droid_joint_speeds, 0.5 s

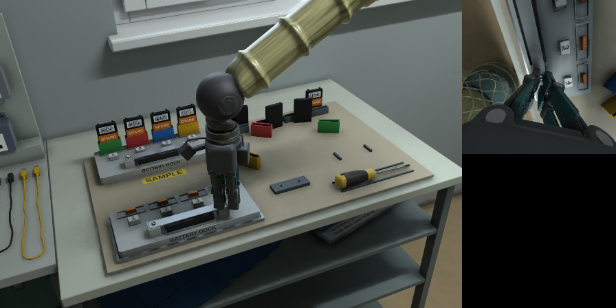R joints 122 17 54 106 116 60 31, 676 44 77, 1 0 -100, 66 -75 0, 7. Torso joints 499. Base. Camera 71 503 667, 66 -52 -54, -64 -76 -5

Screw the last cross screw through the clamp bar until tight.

[0.23, -0.23, -0.29, -0.02, 0.36, -0.28, 1.89, 1.00, 0.000, 0.000, 0.000, 0.000]
